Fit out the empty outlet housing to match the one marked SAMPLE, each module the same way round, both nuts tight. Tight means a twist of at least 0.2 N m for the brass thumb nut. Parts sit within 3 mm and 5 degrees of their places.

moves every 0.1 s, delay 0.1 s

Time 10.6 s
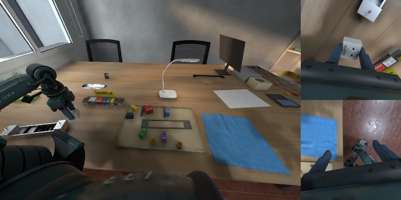C541 R623568257500600500522500402110e629537185 L402597330501600500463500593044e374556261 E524540

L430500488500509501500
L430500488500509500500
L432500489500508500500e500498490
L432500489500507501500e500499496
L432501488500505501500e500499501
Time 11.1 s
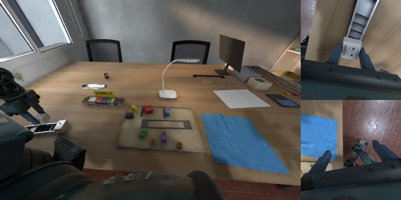C541 R623569257500600500522500402110e629537185 L367597324501600500478500598044e373552250 E524540

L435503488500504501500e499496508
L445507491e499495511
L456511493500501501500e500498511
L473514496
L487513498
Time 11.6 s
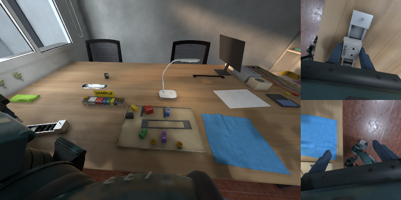C541 R623568257500600500522500402110e629537185 L337599319501600500484500599044e373551253 E524540

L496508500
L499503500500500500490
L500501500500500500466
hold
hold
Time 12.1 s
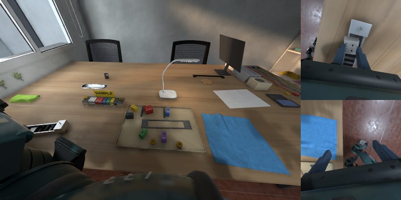C541 R623569257500600500522500402110e629537185 L333603318500600500485500599025e373552255 E524540

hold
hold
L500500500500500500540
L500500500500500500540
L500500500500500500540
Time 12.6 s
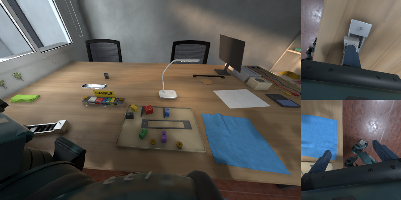C541 R623569257500600500522500402110e629537185 L333603318500600500484500599001e373552254 E524540

L500500500500500500540
L500500500500500500539
hold
hold
hold
